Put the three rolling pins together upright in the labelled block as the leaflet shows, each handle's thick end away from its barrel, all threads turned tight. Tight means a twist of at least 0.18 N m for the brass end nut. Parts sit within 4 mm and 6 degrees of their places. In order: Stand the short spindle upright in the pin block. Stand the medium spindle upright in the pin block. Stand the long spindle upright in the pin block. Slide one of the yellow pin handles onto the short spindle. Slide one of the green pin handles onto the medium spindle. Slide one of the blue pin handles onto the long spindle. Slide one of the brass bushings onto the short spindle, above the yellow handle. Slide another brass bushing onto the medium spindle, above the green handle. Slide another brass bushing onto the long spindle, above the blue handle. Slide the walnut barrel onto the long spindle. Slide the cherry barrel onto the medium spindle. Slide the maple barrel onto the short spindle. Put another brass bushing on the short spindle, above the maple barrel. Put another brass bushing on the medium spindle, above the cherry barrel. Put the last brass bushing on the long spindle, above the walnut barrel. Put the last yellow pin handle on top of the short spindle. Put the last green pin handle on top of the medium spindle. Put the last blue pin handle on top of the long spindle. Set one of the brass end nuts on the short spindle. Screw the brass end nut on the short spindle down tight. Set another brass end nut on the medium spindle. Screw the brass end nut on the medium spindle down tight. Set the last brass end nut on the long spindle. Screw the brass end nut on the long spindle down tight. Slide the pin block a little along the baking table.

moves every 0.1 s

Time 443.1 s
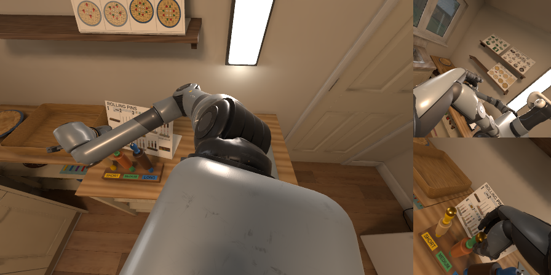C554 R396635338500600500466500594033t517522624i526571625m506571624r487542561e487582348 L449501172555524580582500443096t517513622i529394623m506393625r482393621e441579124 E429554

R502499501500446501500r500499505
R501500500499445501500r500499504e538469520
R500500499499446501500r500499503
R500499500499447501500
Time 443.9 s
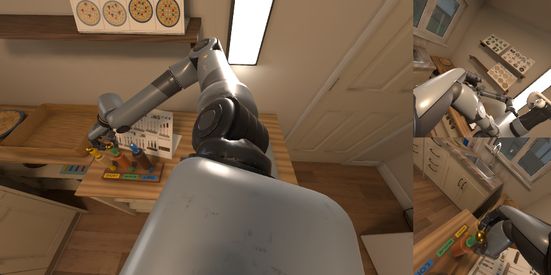C554 R397635338500600501402500481033t517522624i526571625m506571624r487540567e503555359 L449500172555525580582500443096t517513622i529394623m506393625r482393621e440578124 E429554

R499498502499470500500e485483499
R499499501499471500500
R499499500500471500500e483501497
R500499500500468500500
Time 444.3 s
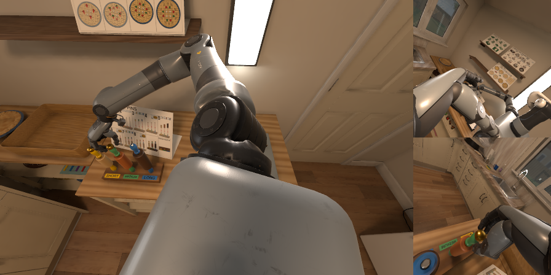C554 R396636338500600500420500440033t517522624i526571625m506571624r487540567e497553358 L449502172555525580582500443096t517513622i529394623m506393625r482393621e440580125 E429554

R499499500500461500500
R499500500499454500500e466519489
R498499500499449500500
R498499499500446500500
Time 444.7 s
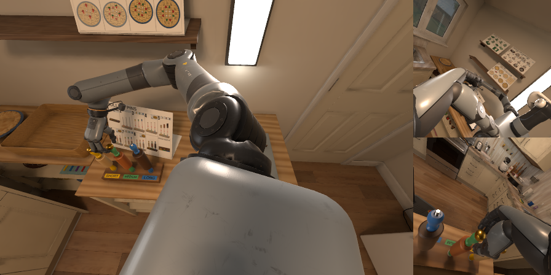C554 R396636338499600499479499402033t517522624i526571625m506571624r487540567e483560353 L449502172555525580582500443096t517513622i529394623m506393625r482393621e440579124 E429554

R499500499501445500500
R500500500501445500500e448506467
R500499500501446500500
R500498500502448500500
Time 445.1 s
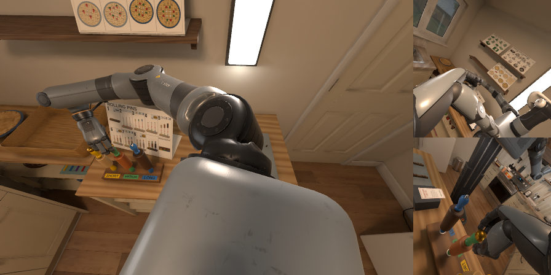C554 R396636338498600498557499418033t517522624i526571625m506571624r487540567e463564340 L449502172555525580582500443096t517513622i529394623m506393625r482393621e440579125 E429554

R500499500502466499500
hold
R501500502501498499500
hold
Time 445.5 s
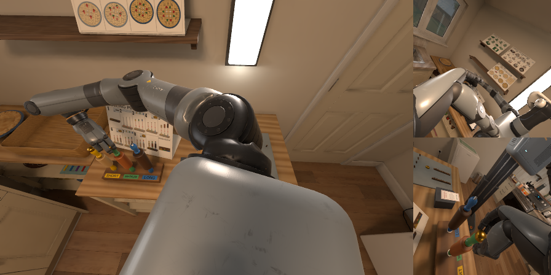C554 R396635338500600499573499431033t517522624i526571625m506571624r487540567e457564335 L449502172555525580582500443096t517513622i529394623m506393625r482393621e440579125 E429554

hold
hold
hold
R500500499
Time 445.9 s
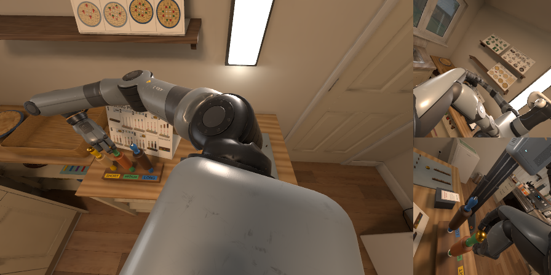C554 R396635338500600499573499431033t517522624i526571625m506571624r487540567e457564335 L449502172555525580582500443096t517513622i529394623m506393625r482393621e440579125 E429554

hold
R500501500
hold
R500500500
hold
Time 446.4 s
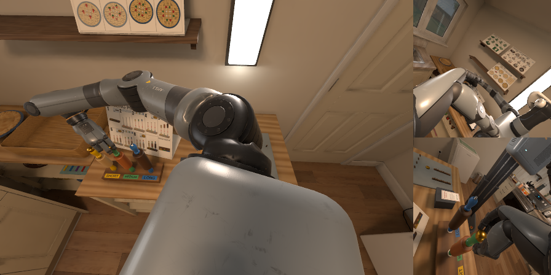C554 R396636338500600499573499431033t517522624i526571625m506571624r487540567e457564334 L449502172555525580582500443096t517513622i529394623m506393625r482393621e440579124 E429554

Rt500506500i500495500m500496500
R500500500500501500500
R500500500500503500500t500506500i500495500m500496500
R500500500500504500500t500505500i500495500m500496500
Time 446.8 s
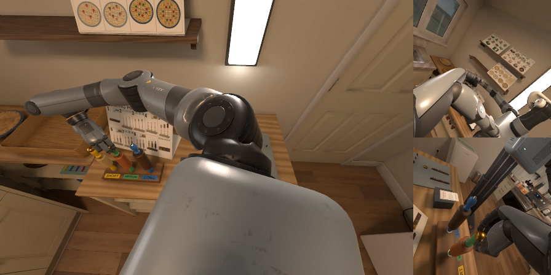C554 R396636338500600499571499429023t517527624i525567625m506567624r487540567e457564335 L449502172555525580582500443096t517513622i529394623m506393625r482393621e440579125 E429554

R500500501500505500500t499500500i500499500m500496500
R500500500500506500500t500501499i500498499m500498500
R500500500500515500500t501513496i499493498m500496498r500500499
R501500500500534500500t503525492i499488496m500492496r500500497e523496523
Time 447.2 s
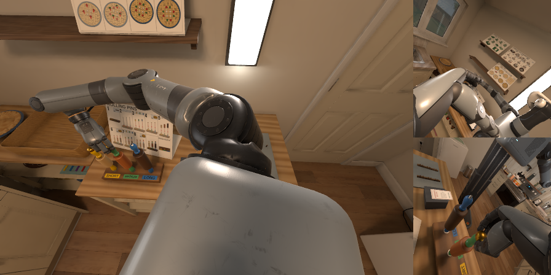C554 R396636338500600500555500416020t516529623i525565624m506565624r487540566e460565337 L449502172555524580582500443096t517513622i529394623m506393625r482393621e441579125 E429554

R501500501500548500500m500491496
R502499502500552500500t504525491i499486496m500490496r500500497
R502499501499552500500t504527490i499485495m500489495r500500497e549491531
R502499500499553500500m500488495r500500497
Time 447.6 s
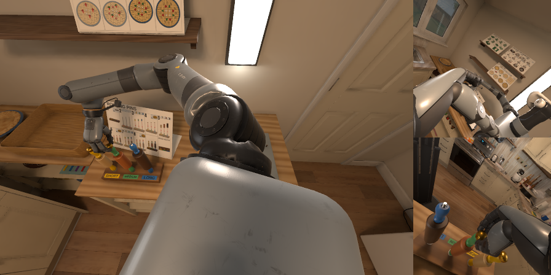C554 R396635338501600500480500402018t516530623i525565624m506565624r487540562e477561350 L449501172555525580582500443096t517513622i529394623m506393625r482393621e440579124 E429554

R501499499500552500500m500489495r500500497
R500500499500551500500t505525491i499486496m500489496r500500497e539480515
R500500499500547501500t505523491i499487496m500490496e529473510
R501500500500537501500t505523492m500491496r500501498
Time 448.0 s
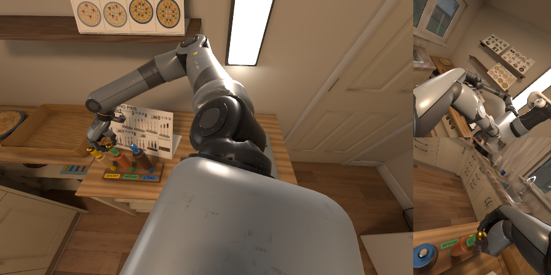C554 R396636338501600500420501440018t517530623i525565625m506564624r487540559e494553357 L449502172555525580582500443096t517513622i529394623m506393625r482393621e440579125 E429554

R501500500499529501500t504522492i499487496
R500500500500527501500t503521493m500491497r500501499e510488502
R500500499500526500500i499488496r500501499
R501500498500527500500m500492497r500501499
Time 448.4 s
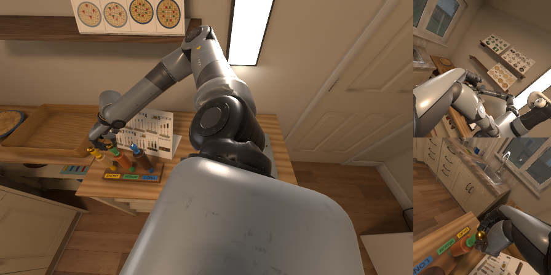C554 R396636338501600500403501477018t517530623i525565624m506564624r487542557e498548358 L449502172555525580582500443096t517513622i529394623m506393625r482393621e440580125 E429554

R501500498500528500500r500501499
R501500499500529501500
R500500500500535501500e502515500
R499500500500544500500
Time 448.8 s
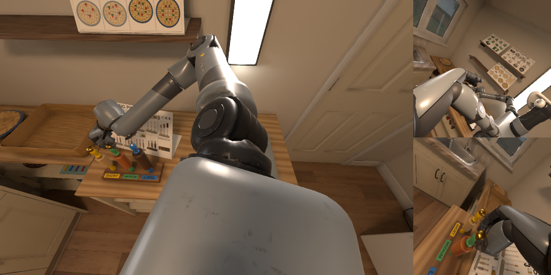C554 R397635338500600499404500527018t517530623i525565624m506564624r486542556e501553359 L449501172555525580582500443096t517513622i529394623m506393625r482393621e440578124 E429554

R498500499500550499500
R498500500500553499500
R499500500501554499500
R500500500501553499500e461522483
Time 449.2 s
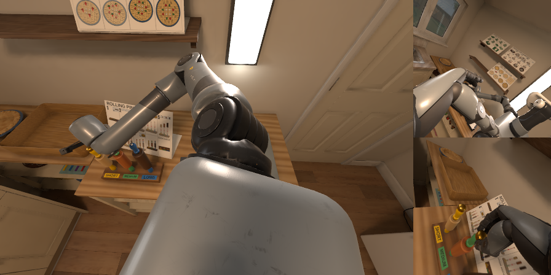C554 R396635338500600499452501588018t517530623i525565624m506564624r486542556e491563355 L449501172555525580582500443096t517513622i529394623m506393625r482393621e440578124 E429554

R500500499501553499500
R499500499501553499500
R499500499500554499500e462520474
R499500500500553498500
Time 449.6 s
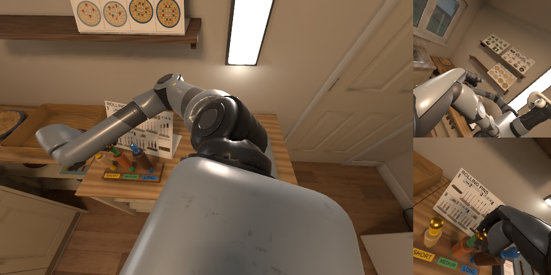C554 R396635338499600500531501595018t517530623i525565624m506564624r486542556e475573346 L449501172555525580582500443096t517513622i529394623m506393625r482393621e440579124 E429554

R500500499500540498500
R500500499500519499500
hold
Rt503514496i499491498m500494498r500501500
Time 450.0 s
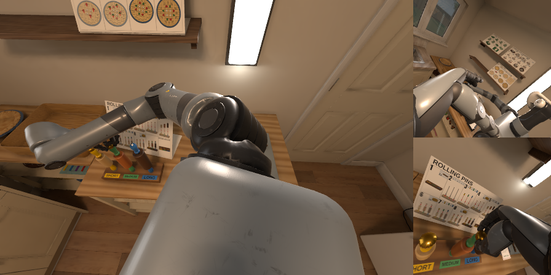C554 R396635338500600500555500584018t517530623i525565624m506564624r486542556e469577340 L449501172555525580582500443096t517513622i529394623m506393625r482393621e440579124 E429554

hold
Rm500495498
Rt502511497i499493498m500496498
Rt501504499i500498499m500499499
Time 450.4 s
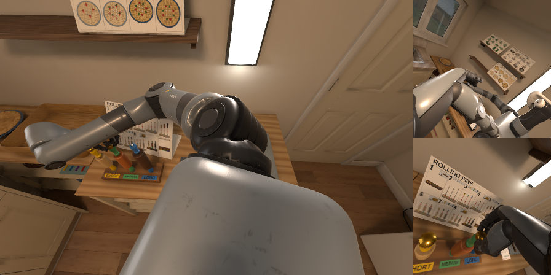C554 R396635338500600500555500584019t517529623i525566625m506565624r486543556e469577340 L449501172555525580582500443096t517513622i529394623m506393625r482393621e440579124 E429554

R500500500500499500500t500499500i500501500m500501500
R501500500500498500500t500499500i500501500m500501500
R501500500499497500500t500498500i500502500m500502500
R500500500499496500500t500498500i500502500m500502500
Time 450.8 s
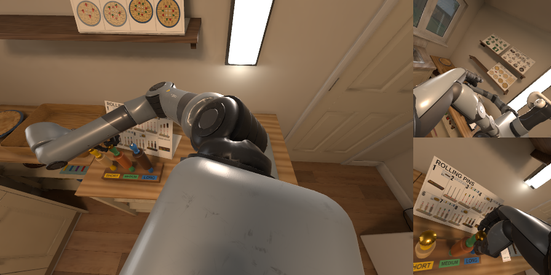C554 R396635338500600499552501586024t517527623i525568625m506567624r486543556e469577340 L449501172555525580582500443096t517513622i529394623m506393625r482393621e440579124 E429554

R500500500500493500500t500494500i500505500m500505500r500499501
R500500500500476500500t500495500i500503500r500498505e513490513
R500500500500457500500r500497506
R502499501500449501500m500501501r500498507
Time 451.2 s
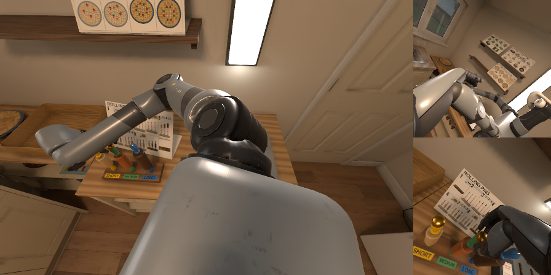C554 R396636338500600500509500600033t517522623i526571625m506571624r487541562e475573346 L449502172555524580582500443096t517513622i529394623m506393625r482393621e441579125 E429554

R503500501500447501500r500499505e536479525
R502500500500447501500r500500504
R501500500499447501500
R500500500499448501500e537476515
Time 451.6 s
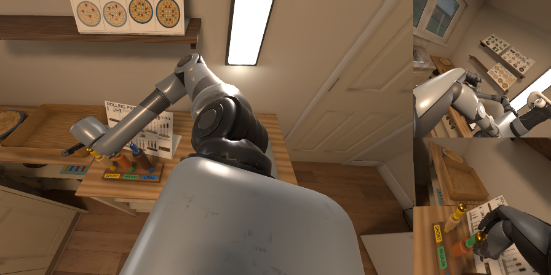C554 R396636338501600500434500575033t517522623i526571625m506571625r487540566e491564355 L449501172555525580582500443096t517513622i529394623m506393625r482393621e440579124 E429554

R500500500499448501500
R500499500499449501500
R501499501499451501500
R500499501499460501500e503475502
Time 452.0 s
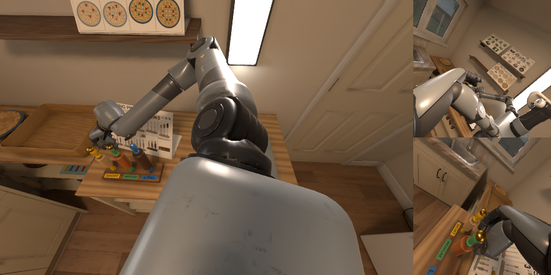C554 R397636338501600500400501509033t517522623i526571625m506571625r487540567e501555358 L449501172555525580582500443096t517513622i529394623m506393625r482393621e440579124 E429554

R499499501499469501500
R498499502499473501500
R499499502499474500500
R499499502500475500500
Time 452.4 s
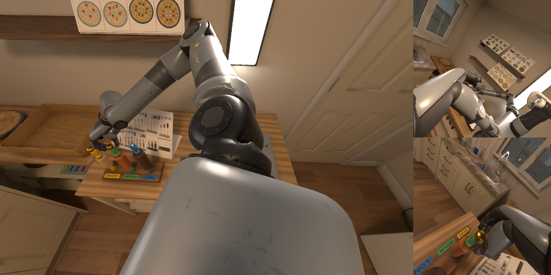C554 R396636338500600500405500468033t517522623i526571625m506571625r487540567e498546358 L449502172555525580582500443096t517513622i529394623m506393625r482393621e440579125 E429554

R499499500501475500500
R500500499500475500500e493514500
R500499499500475500500e496523499 Le500500500
R501500500500467500500e490527497
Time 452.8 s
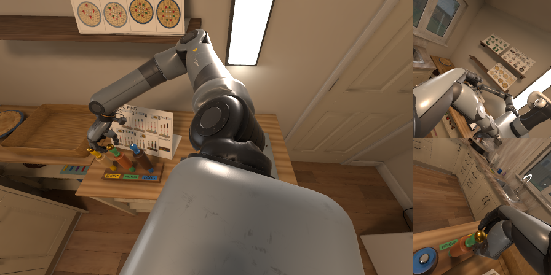C554 R396636338500600501425500434033t517522623i526571625m506571625r487540567e494550358 L449502172555525580582500443096t517513622i529394623m506393625r482393621e440579125 E429554

R500500501500455500500
R499500500499449500500
R498500499500447500500
R498500499501447500500
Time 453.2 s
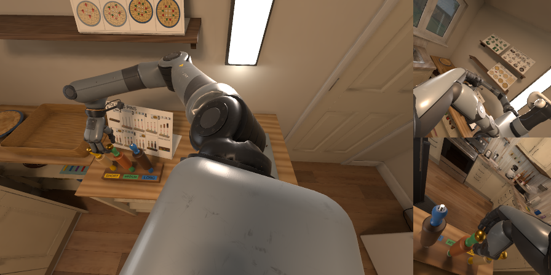C554 R396636338499600499491499400033t517522623i526571625m506571625r487540567e480561352 L449501172555525580582500443096t517513622i529394623m506393625r482393621e440579124 E429554

R499500500501447499500e449507468
R500500500501447499500e450500465
R500499500501448500500
R500499500502463500500
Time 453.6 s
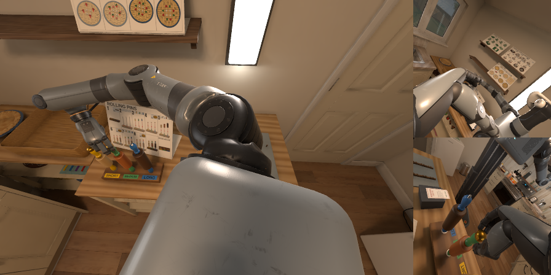C554 R396635338499600498563499422033t517522623i526571625m506571625r487540567e461563339 L449501172555525580582500443096t517513622i529394623m506393625r482393621e440579124 E429554

R500499501502484499500
hold
hold
hold
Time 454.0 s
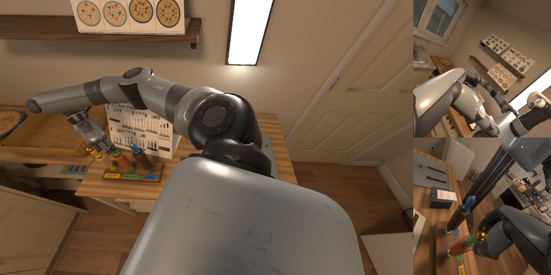C554 R396635338500600499568499427033t517522623i526571625m506571625r487540567e458563336 L449501172555525580582500443096t517513622i529394623m506393625r482393621e440579124 E429554

hold
R500500500500501500500t500504500i500496500m500496500
R501500500500502500500t500505500i499495500m500494500
R502500501500503500500i499495500
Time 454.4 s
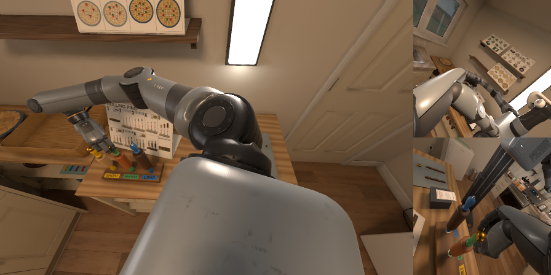C554 R396635338500600499567499425025t517526623i525567625m506567625r487540567e458563336 L449501172555524580582500443096t517513622i529394623m506393625r482393621e440579125 E429554

R501500501500505500500t500504500i499494500m500494500
R500500501500506500500t500504500
R500500500500509500500t500506499i500497499m500497499
R500500500500526500500t502520494i499491497m500492496r500500498e518495517
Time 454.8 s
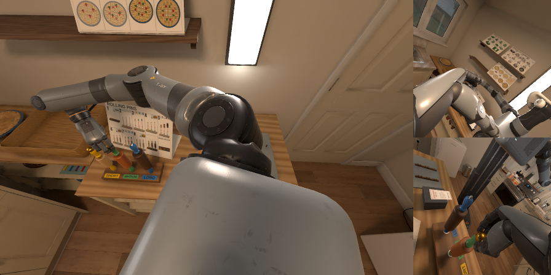C554 R396635338500600499555500416021t516527624i525564625m506564625r487540567e460563338 L449501172555525580582500443096t517513622i529394623m506393625r482393621e440579124 E429554

R500500500500544500500t504530488i499486494m500487493r500500497
R502500502500551500500t504526490i499488495m500488494
R502499502500553500500t504525491i499486496m500487495r500500497e546490530
R502499501499554500500r500500497
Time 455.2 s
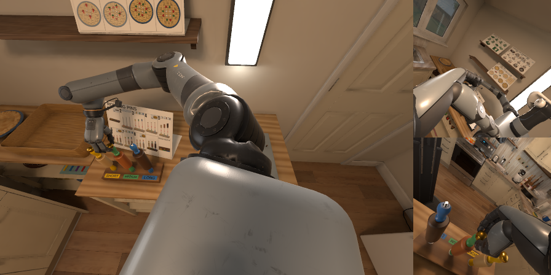C554 R396636338501600501481501402018t516529623i525564624m506564624r487540563e477560350 L449502172555525580582500443096t517513622i529394623m506393625r482393621e440580124 E429554

R501499499499553500500r500500497
R501500499500549500500t504523492i499487496m500488495r500500497e537479515
R500500499500545500500t503521493i499488496m500489495e527472510
R500500499500538501500t503519494i499489496m500490496r500501497e515469505 Le500500498
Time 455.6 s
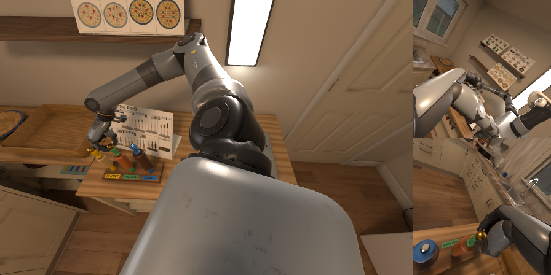C554 R396636339501600500421501438018t516529623i525564625m506563624r487540559e492551357 L449502172555525580582500443096t517513622i529394623m506393625r482393621e440580125 E429554

R501500500500530501500t503517495i499490497m500491497e507471501
R501500501500525501500t503517495i499491497
R501500500500523500500m500492497r500501499
R501500499500522500500t503516496
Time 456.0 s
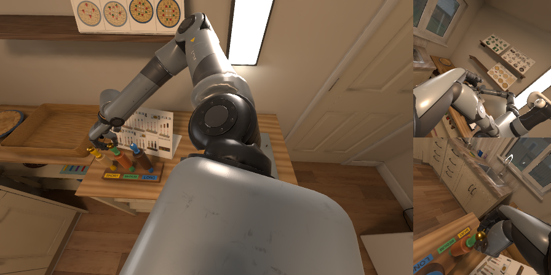C554 R397636339501600500404501472019t517528623i525564624m506563625r487542557e495542358 L449501172555525580582500443096t517513622i529394623m506393625r482393621e440579124 E429554

R501500498500525500500t503517495r500501499
R501500499500529500500
R500500500500531501500
R499500500500536501500t503519495m500492497
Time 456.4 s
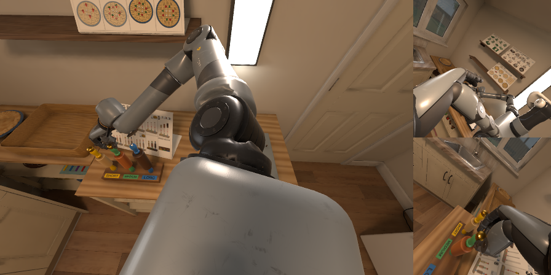C554 R397636338500600500401500516019t517528623i525564624m506563624r486542556e499548358 L449501172555525580582500443096t517513622i529394623m506393625r482393621e440579124 E429554

R499500500500544500500e489517498
R499500500500550500500
R499500500500553500500
R499500499500553499500e463519488
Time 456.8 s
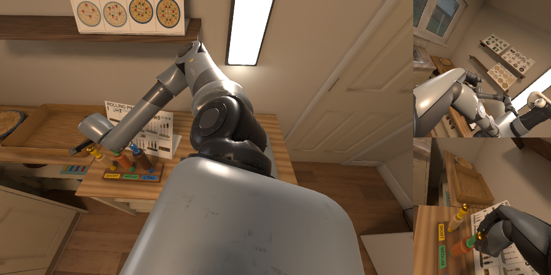C554 R397636338499600499439501579019t517528624i525564624m506563625r486542556e493557357 L449502172555525580582500443096t517513622i529394623m506393625r482393621e440579124 E429554

R499501499501554498500t503517495
R499500499501554498500
R499500499500553499500e461518478
R499500499500553499500
